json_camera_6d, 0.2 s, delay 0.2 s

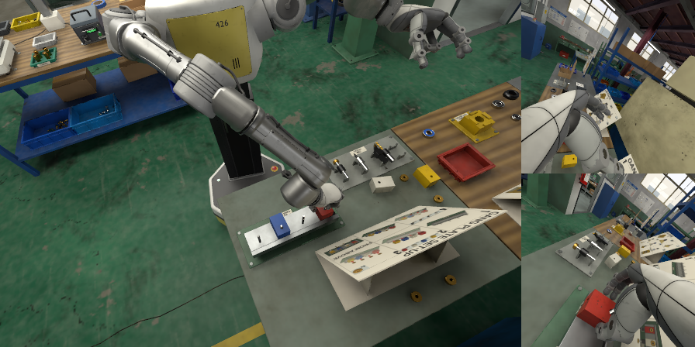R 209 104 856, 8 55 83, 92 -36 14, 51, tips 13 17 134, 26 84 135, 7 84 136, -11 43 71. L 412 -267 573, 33 94 -12, -94 31 -15, 87, tips 10 0 134, 26 -102 136, 6 -104 135, -11 -43 72. Base. Camera 880, -9 -54 -84
{"right": {"position": [0.209, 0.104, 0.856], "rotation": [-0.377, -0.757, 0.533, 0.923, -0.358, 0.143], "gripper": 0.051, "thumb": [0.013, 0.017, 0.134], "index": [0.026, 0.084, 0.135], "middle": [0.007, 0.084, 0.136], "ring": [-0.011, 0.043, 0.071]}, "left": {"position": [0.412, -0.267, 0.573], "rotation": [0.106, -0.163, -0.981, -0.938, 0.310, -0.153], "gripper": 0.087, "thumb": [0.010, 0.000, 0.134], "index": [0.026, -0.102, 0.136], "middle": [0.006, -0.104, 0.135], "ring": [-0.011, -0.043, 0.072]}, "base": [0.000, 0.000, 0.000]}

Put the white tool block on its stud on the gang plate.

{"right": {"position": [0.179, 0.079, 0.807], "rotation": [-0.199, -0.822, 0.533, 0.977, -0.211, 0.039], "gripper": 0.050, "thumb": [0.013, 0.018, 0.134], "index": [0.026, 0.085, 0.135], "middle": [0.007, 0.084, 0.136], "ring": [-0.011, 0.044, 0.071]}, "left": {"position": [0.415, -0.218, 0.632], "rotation": [-0.077, 0.163, -0.984, -0.993, 0.080, 0.091], "gripper": 0.063, "thumb": [0.012, -0.010, 0.134], "index": [0.026, -0.089, 0.136], "middle": [0.006, -0.090, 0.135], "ring": [-0.011, -0.044, 0.072]}, "base": [0.000, 0.000, 0.000]}
